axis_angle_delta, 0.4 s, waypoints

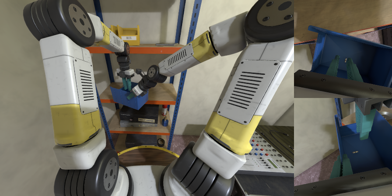R 505 104 146, 38 61 -70, 87 -49 3, 3. L 608 132 159, 7 -2 -100, -47 -88 -2, 24. Camera -46 -1 476, 85 -1 -52, -1 -100 0

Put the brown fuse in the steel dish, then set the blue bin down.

right position: 0.0 0.0 0.1; rotation: 0.16 -0.99 0.00 0.5; gripper: 0.0
left position: -3.2 -0.5 -6.7; rotation: 0.31 0.93 -0.17 7.9
